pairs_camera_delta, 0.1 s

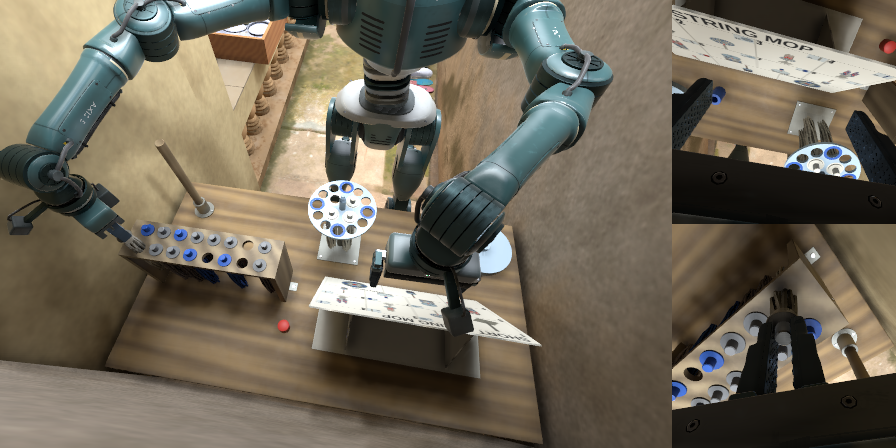R -445 18 637, -1 48 88, -81 -52 28, 12. L 121 95 485, -1 49 87, -99 -13 6, 110. Base. Camera 841, 2 -49 -87

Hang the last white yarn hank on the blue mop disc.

R: position x=+1 y=-27 z=-48 rotation rx=+0.2 ry=+0.1 rz=+0.0 grip=-12 | L: position x=+0 y=+0 z=+0 | base forward=+0 left=+0 turn_left=+0.0
